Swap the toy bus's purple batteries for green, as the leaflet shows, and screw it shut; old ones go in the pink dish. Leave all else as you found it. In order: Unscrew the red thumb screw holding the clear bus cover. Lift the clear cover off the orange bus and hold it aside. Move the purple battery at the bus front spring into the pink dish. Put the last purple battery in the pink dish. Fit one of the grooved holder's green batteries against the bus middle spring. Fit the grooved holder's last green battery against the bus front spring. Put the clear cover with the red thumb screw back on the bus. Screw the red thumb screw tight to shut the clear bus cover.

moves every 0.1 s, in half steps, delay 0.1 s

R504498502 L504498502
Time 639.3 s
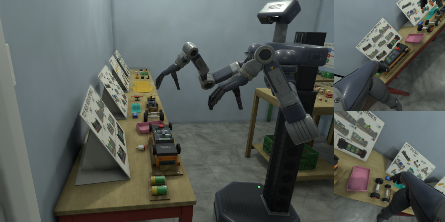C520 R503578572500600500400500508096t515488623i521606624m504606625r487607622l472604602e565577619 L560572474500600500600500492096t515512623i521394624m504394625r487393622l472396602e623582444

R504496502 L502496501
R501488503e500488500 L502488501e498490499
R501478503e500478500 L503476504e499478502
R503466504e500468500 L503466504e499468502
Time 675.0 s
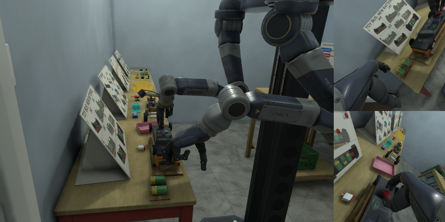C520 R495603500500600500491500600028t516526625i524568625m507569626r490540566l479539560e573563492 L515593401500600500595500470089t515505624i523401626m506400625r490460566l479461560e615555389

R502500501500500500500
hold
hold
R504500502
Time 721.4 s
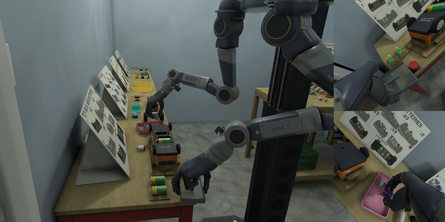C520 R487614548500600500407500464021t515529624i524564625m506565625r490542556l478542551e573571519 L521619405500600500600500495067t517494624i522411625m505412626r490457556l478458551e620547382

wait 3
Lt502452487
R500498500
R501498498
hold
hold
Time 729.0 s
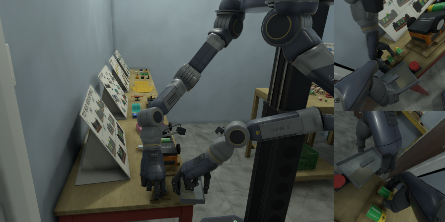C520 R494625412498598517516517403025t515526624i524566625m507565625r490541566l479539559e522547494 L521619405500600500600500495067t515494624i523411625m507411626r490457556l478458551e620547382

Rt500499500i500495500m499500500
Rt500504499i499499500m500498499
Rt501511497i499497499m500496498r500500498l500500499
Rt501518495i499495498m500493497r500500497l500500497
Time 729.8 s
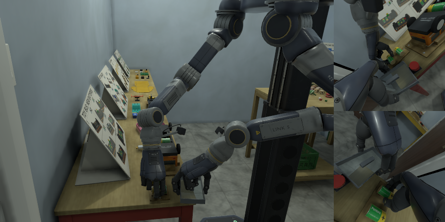C520 R494625412498598517516517403021t515528624i524564625m506563625r490540562l479539556e522547494 L521619405500600500600500495067t515494624i523411625m507411626r490457556l478458551e620547382

R503472504r500500497l500500498
R503464504l500500498e487498518
R501460503e488494516
R501472503t501517496r500501498l500501498e492496507
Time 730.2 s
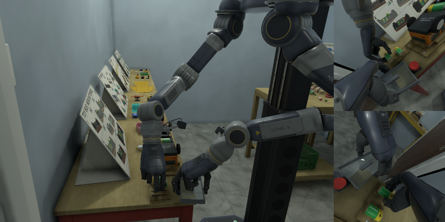C520 R494617412497599517516517403021t515528624i524564625m506563625r490540559l479540553e519547497 L521619405500600500600500495067t515494624i523411625m507411626r490457556l478458551e620547382

hold
hold
R502498501r499501498l500501499
hold
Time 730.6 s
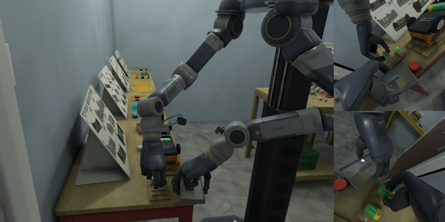C520 R494616412498598517516517403021t515528624i524564625m506563625r490541557l479541552e519547498 L521619405500600500600500495067t515494624i523411625m507411626r490457556l478458551e620547382

hold
R503476504499506502500
R501450507499514502500
R501428516499530502500
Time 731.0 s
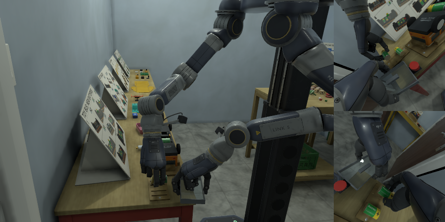C520 R494611412498599517511517402021t515528624i524564625m506563625r490542556l478541551e518548500 L521619405500600500600500495067t515494624i523411625m507411626r490457556l478458551e620547382

R503418530499546502500
R506428547498566504500
R507448563497582505500
R507472572497590505500
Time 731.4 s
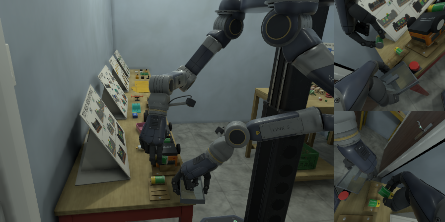C520 R495597420502599516473515405021t515528625i524564625m506563625r490542556l478541551e519552509 L521619405500600500600500495067t515494624i523411625m507411626r490457556l478458551e620547382

R508490575498592508500
R510498576502592510500
R510500576505594509500e542524509
R509502578505594507500e531514500
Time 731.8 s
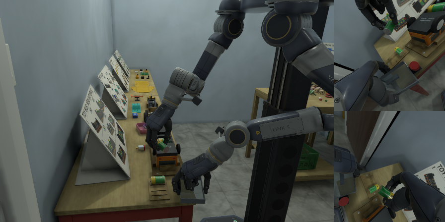C520 R496595438506599511413510452021t515528625i524564625m506563625r490542556l478541551e533563519 L522619405500600500600500495067t515494624i523411625m507411626r490457556l478458551e620547382

R507502577508592506500e522510491
R509502578508592506500e514506485
R509502573509588504500
R508502553508564502500
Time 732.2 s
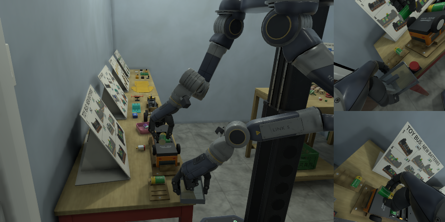C520 R497595452508599510401507511021t515528625i524564625m506563625r490542556l478541551e537565518 L521619405500600500600500495067t515494624i523411625m507411626r490457556l478458551e620547382

R505500531506538501500
R503500521504524500500
R504500520504520500500
R504500520504520500500
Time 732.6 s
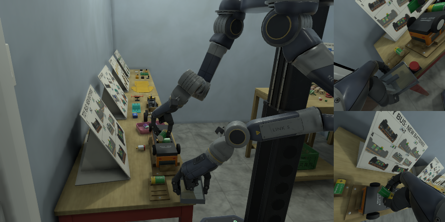C520 R498595459511599511408506539021t515528625i524564625m506563625r490542556l478541551e538565515 L521619405500600500600500495067t515494624i523411625m507411626r490457556l478458551e620547382

R503498517502522501500e519504485
R503498517502522501500e549512473
R504500520503522499500e561514467
R505500522503522499500e559510466
